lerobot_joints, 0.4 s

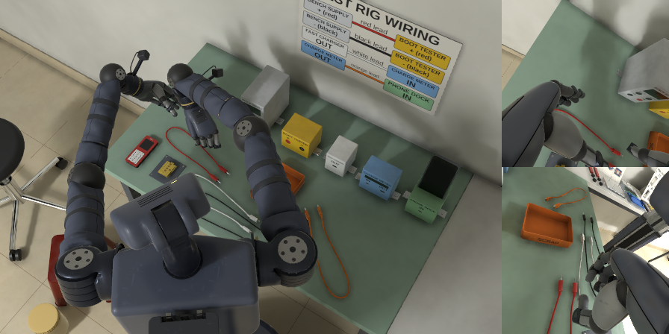R joints 92 -7 -115 34 -59 115 18, 555 -51 126, 1 -5 -100, -92 -38 1, 11, tips 17 28 106, 17 66 107, 6 43 74, -10 40 66, -22 39 59. L joints 67 10 -34 43 72 -85 38, 668 43 152, -50 -69 -52, -80 14 58, 96, tips 15 12 123, 21 -106 124, 4 -106 125, -13 -107 122, -28 -104 102. Torso joints 690. Base. Camera -406 -136 1569, 51 -1 -86, -8 -100 -3
{"right_j1.pos": 92.3, "right_j2.pos": -7.4, "right_j3.pos": -114.5, "right_j4.pos": 34.3, "right_j5.pos": -59.3, "right_j6.pos": 115.2, "right_j7.pos": 18.3, "right_grip.pos": 12, "right_thumb_x.pos": 17.3, "right_thumb_y.pos": 28.2, "right_thumb_z.pos": 106.0, "right_index_x.pos": 17.4, "right_index_y.pos": 65.9, "right_index_z.pos": 107.5, "right_middle_x.pos": 6.4, "right_middle_y.pos": 43.1, "right_middle_z.pos": 74.0, "right_ring_x.pos": -9.9, "right_ring_y.pos": 40.2, "right_ring_z.pos": 66.0, "right_little_x.pos": -21.6, "right_little_y.pos": 38.6, "right_little_z.pos": 59.2, "left_j1.pos": 66.8, "left_j2.pos": 9.8, "left_j3.pos": -34.2, "left_j4.pos": 43.1, "left_j5.pos": 72.3, "left_j6.pos": -85.3, "left_j7.pos": 38.3, "left_grip.pos": 100, "left_thumb_x.pos": 15.0, "left_thumb_y.pos": 12.0, "left_thumb_z.pos": 123.1, "left_index_x.pos": 21.1, "left_index_y.pos": -105.7, "left_index_z.pos": 124.2, "left_middle_x.pos": 4.0, "left_middle_y.pos": -106.2, "left_middle_z.pos": 125.3, "left_ring_x.pos": -12.6, "left_ring_y.pos": -106.9, "left_ring_z.pos": 121.5, "left_little_x.pos": -28.2, "left_little_y.pos": -104.4, "left_little_z.pos": 102.2, "t1.pos": 689.6, "forward.pos": 0.0, "left.pos": 0.0, "turn_left.pos": 0.0}

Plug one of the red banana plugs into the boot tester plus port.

{"right_j1.pos": 88.0, "right_j2.pos": -4.1, "right_j3.pos": -106.9, "right_j4.pos": 32.1, "right_j5.pos": -59.6, "right_j6.pos": 113.3, "right_j7.pos": 33.3, "right_grip.pos": 12, "right_thumb_x.pos": 17.2, "right_thumb_y.pos": 28.0, "right_thumb_z.pos": 106.0, "right_index_x.pos": 17.3, "right_index_y.pos": 66.0, "right_index_z.pos": 107.5, "right_middle_x.pos": 6.3, "right_middle_y.pos": 43.1, "right_middle_z.pos": 74.2, "right_ring_x.pos": -10.0, "right_ring_y.pos": 40.3, "right_ring_z.pos": 65.4, "right_little_x.pos": -21.3, "right_little_y.pos": 38.6, "right_little_z.pos": 59.1, "left_j1.pos": 66.8, "left_j2.pos": 9.9, "left_j3.pos": -34.4, "left_j4.pos": 43.0, "left_j5.pos": 72.5, "left_j6.pos": -85.2, "left_j7.pos": 38.3, "left_grip.pos": 100, "left_thumb_x.pos": 15.0, "left_thumb_y.pos": 12.0, "left_thumb_z.pos": 123.1, "left_index_x.pos": 21.1, "left_index_y.pos": -105.6, "left_index_z.pos": 124.2, "left_middle_x.pos": 4.0, "left_middle_y.pos": -106.2, "left_middle_z.pos": 125.3, "left_ring_x.pos": -12.6, "left_ring_y.pos": -106.9, "left_ring_z.pos": 121.5, "left_little_x.pos": -28.2, "left_little_y.pos": -104.4, "left_little_z.pos": 102.2, "t1.pos": 690.0, "forward.pos": 0.0, "left.pos": 0.0, "turn_left.pos": 0.0}
